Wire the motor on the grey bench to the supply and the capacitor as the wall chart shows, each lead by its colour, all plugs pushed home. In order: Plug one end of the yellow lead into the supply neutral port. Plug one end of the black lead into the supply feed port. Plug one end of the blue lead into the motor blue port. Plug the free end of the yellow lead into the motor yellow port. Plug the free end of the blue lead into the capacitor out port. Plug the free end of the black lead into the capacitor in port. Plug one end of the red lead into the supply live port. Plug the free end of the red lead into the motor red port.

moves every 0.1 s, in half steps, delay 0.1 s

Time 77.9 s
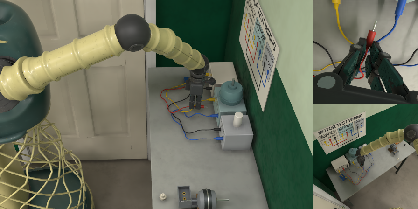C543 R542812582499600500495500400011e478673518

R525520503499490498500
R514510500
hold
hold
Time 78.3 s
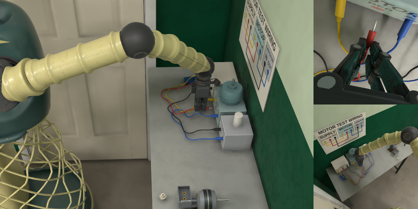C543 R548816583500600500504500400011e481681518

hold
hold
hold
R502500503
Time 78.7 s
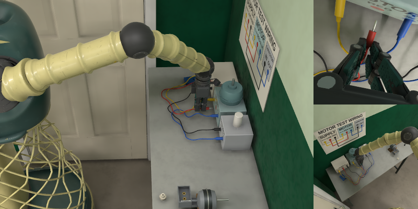C543 R547816583500600500504500400011e481681518

R507500503
R508500505
R509500506
R509498503
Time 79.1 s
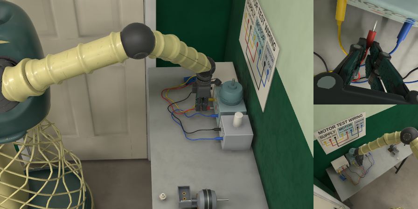C543 R549816583500600500504500400011e482681519

R510498501e505510492
R510500501e505512492
R510500501e502508496
R511498502e501506502
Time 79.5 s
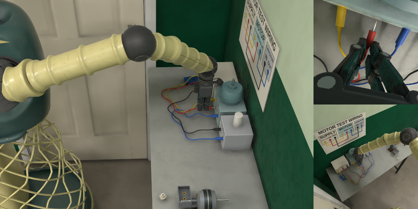C543 R551816584500600500504500400011e483684518

R510498501e501504502
R510500501e501504502
R512500500e501504502
R512500500
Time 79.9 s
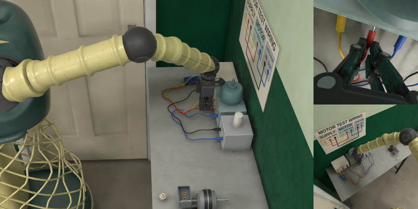C543 R553816584500600500504500400011e483685519

R512500500
R512500500
R514500500
R516500499
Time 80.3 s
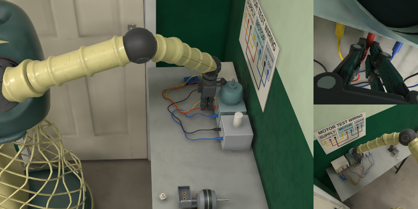C543 R555816584499600500504500400011e484686519

R517500501
R517500501
R519500500
hold
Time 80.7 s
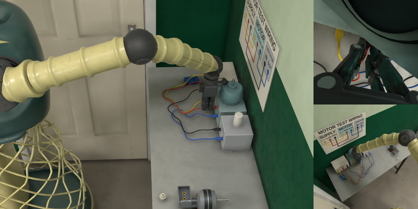C543 R556816584498600499504500400011e484688520

R502502499501500497500
hold
hold
R503500501
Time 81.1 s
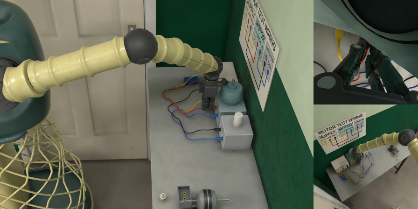C543 R556816584499600500504500400011e484687519

hold
hold
R500500500500500500500
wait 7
R500500500500500500517
hold
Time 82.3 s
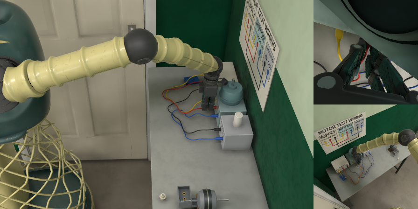C543 R556816584498600500504500400011e484687520

hold
hold
R498494501
R496480500501500497500
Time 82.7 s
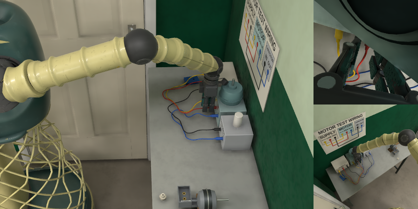C543 R556816584498600500504500400028e484687519

R493464500
R484448498
R471440500500500500532
R455436500e473438480
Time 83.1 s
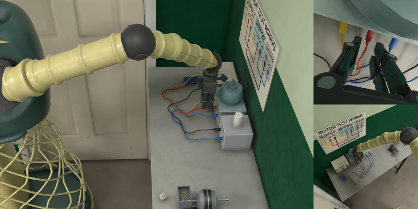C543 R554809584500600500504500400028e482681518

R442436499e468432476
R438436497e466432477
R441440497
R450448499
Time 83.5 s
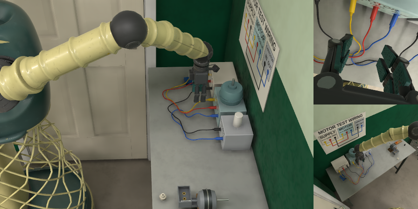C543 R543795583501600500504500400060e475666514

R457456499
R464464499
R473474498
R486486500
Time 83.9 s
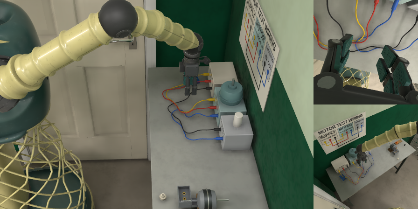C543 R533785583500600500504500400060e468655511

R496496500
hold
hold
hold
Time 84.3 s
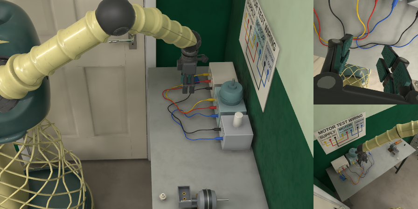C543 R531784583500600500504500400060e467654511

hold
hold
hold
hold
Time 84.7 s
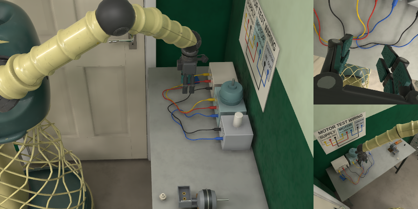C543 R531784583500600500504500400060e467654511

hold
hold
hold
hold
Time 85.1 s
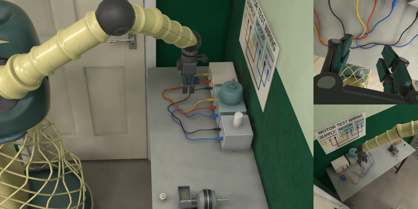C543 R531784583500600500504500400060e467654511

done
